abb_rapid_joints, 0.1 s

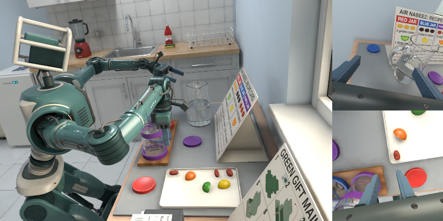R joints 101 58 -86 110 100 -101 71, 422 -258 145, 0 0 -100, -31 -95 0, 36. L joints 109 65 -108 96 -62 20 -22, 619 253 216, 74 -56 -36, -60 -80 0, 110. Torso joints 263. Base. Camera 265 -1125 637, 17 90 -39, 96 -24 -12
T_ROB_R: MoveAbsJ [101.3,57.8,-86.1,109.6,100.2,-100.6,70.8], vmax, fine, tool0;
T_ROB_R: g_MoveTo 36.0;
T_ROB_L: MoveAbsJ [108.6,64.7,-108.2,95.7,-61.8,20.2,-21.9], vmax, fine, tool0;
T_ROB_L: g_MoveTo 109.7;
Set_torso [262.6];
Set_base [0.0,0.0,0.0];

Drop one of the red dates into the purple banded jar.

T_ROB_R: MoveAbsJ [97.0,62.4,-89.1,111.3,95.5,-95.3,66.6], vmax, fine, tool0;
T_ROB_L: MoveAbsJ [108.7,64.7,-108.3,95.7,-61.9,20.3,-21.8], vmax, fine, tool0;
Set_base [-0.2,0.0,0.0];
